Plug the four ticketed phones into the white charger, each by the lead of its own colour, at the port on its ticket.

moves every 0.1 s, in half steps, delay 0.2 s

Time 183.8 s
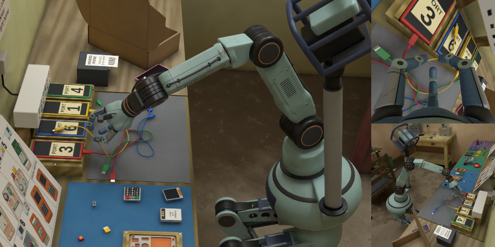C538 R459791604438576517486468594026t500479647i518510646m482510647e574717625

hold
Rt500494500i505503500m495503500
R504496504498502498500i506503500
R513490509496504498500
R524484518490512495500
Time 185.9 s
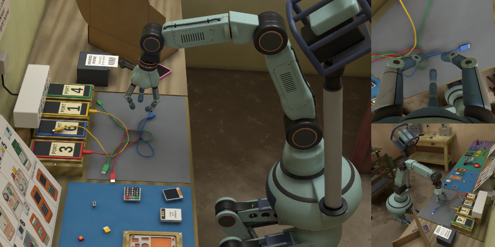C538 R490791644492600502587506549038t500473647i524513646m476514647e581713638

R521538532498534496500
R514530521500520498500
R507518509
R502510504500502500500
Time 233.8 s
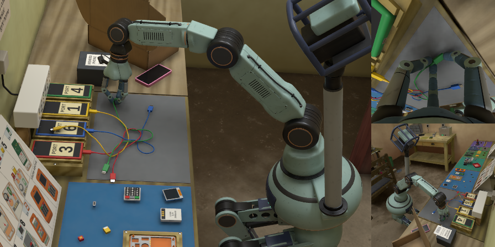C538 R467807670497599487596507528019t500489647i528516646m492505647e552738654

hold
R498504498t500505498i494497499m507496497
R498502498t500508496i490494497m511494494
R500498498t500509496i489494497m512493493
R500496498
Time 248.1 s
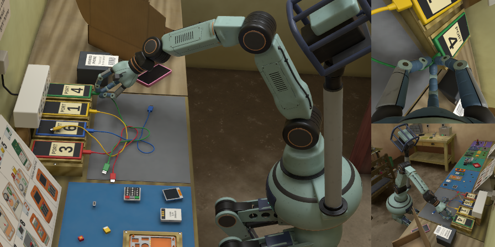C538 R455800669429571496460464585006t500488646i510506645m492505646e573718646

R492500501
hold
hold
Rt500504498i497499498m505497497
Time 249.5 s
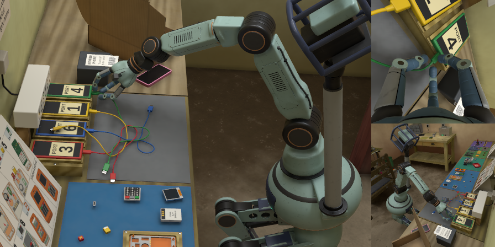C538 R454800669429571496460465585024t500480647i517510647m483510647e573718646

R517474483504496498500
R523464468510490495500t500495500i505503500m496503500
R528458449517480491500t500490500i509505500m491505500
R531460433525470486500
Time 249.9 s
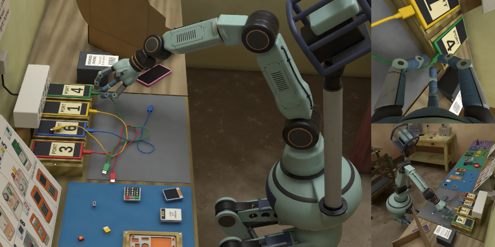C538 R457795666430572496458463583024t500480647i517510647m483510647e575716645

R530468423531464483500
R527474419533458481500
R525480420533456481500
R523486418533454481500i501500500
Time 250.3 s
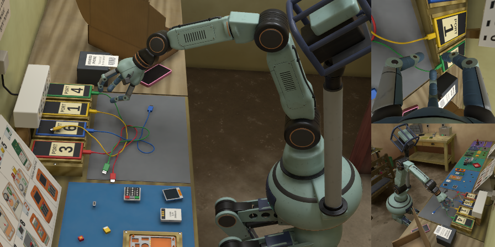C538 R463788651439579496436454562043t500470647i525515647m474515647e583712640

R521490418531452481500
R519494418528450480500
R519498420526450480500
R517500420525448482500
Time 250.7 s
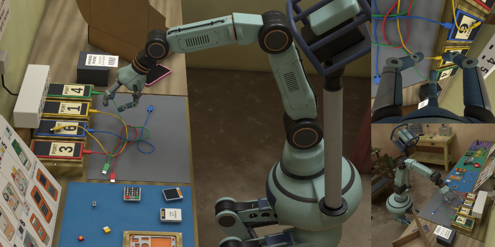C538 R469785633452588497414454523044t500470647i526515647m474515647e584711637

R517502420521448482500
R516502422518448480500
R513506421518446480500
R511510421516446481500
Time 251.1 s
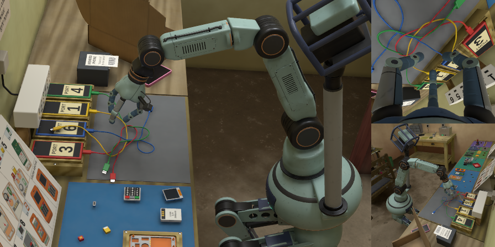C538 R473785615466594498408467480044t500470647i526515647m474515647e580714633

R512512423512446481500
R510514425510444481500
R508520427510444481500
R504526427508444481500
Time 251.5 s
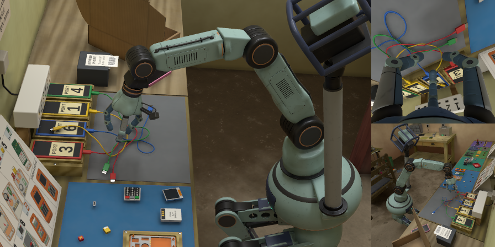C538 R476787598482598498421484441044t500470647i526515647m474515647e571719627

R498534432505448484500
R493540438503452486500
R488542451503464490500
R487540463501476494500
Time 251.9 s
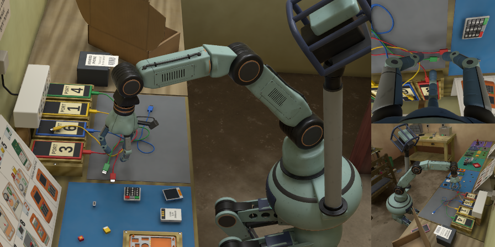C538 R477793583496600499450497413044t500470647i526515647m474515647e561729618

R488530479
R491518493
R496508498500500500500
hold
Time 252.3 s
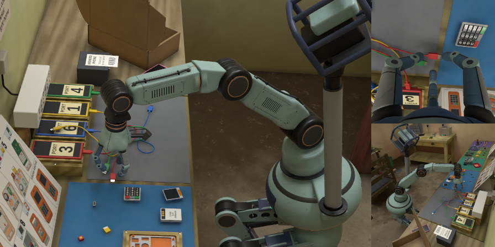C538 R474801576500600500464500407044t500470647i526515647m474515647e554739612

hold
hold
R498506500498504500500
R496512502498506500500
R498518502500506500500
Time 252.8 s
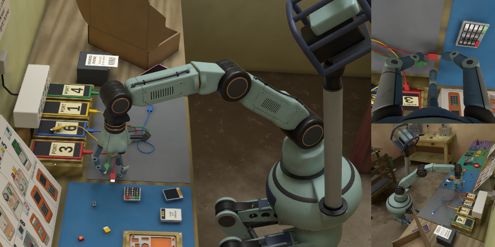C538 R474801576500600500464500407044t500470647i526515647m474515647e553740612

R498520502500504500500
R498518500
R500512500500502500500
hold
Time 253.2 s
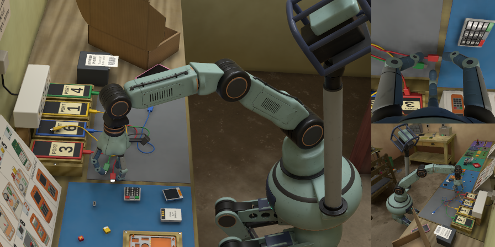C538 R474805576500600500460500408044t500470647i526515647m474515647e553740612

hold
hold
R500502500
R500506500
R500508500
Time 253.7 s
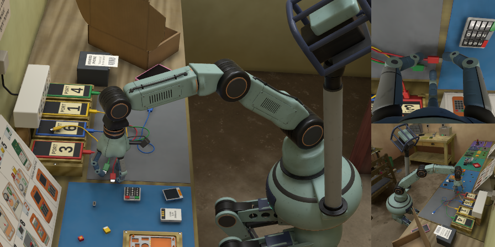C538 R474806576500600500460500409044t500470647i526515647m474515647e553740612

R500508500
R500506500
hold
hold
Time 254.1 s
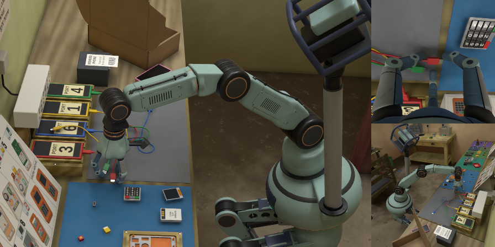C538 R474808576500600500460500408044t500470647i526515647m474515647e553741612

hold
Rt500506500i495497500m505497500
hold
Rt500506500i495497500m505497500
Rt500506500i495497500m506497500
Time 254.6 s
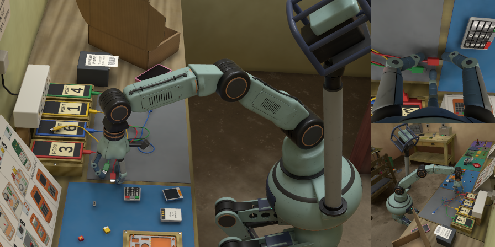C538 R474808576500600500460500408039t500473647i524514647m476514647e553741612

Rt500506500i495497500m505497500
Rt500506500i495497500m506497500
Rt500500499i499500499m506497499
Rm506497499
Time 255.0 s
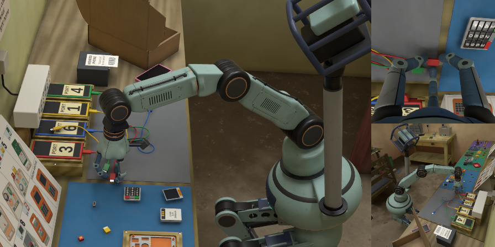C538 R474808576500600500460500408026t500479647i519511648m482510647e553741612

Rt500504499i496498498m503498498
Rt500508498i491495497m507496496
Rt500509497i489494496m508495495
hold
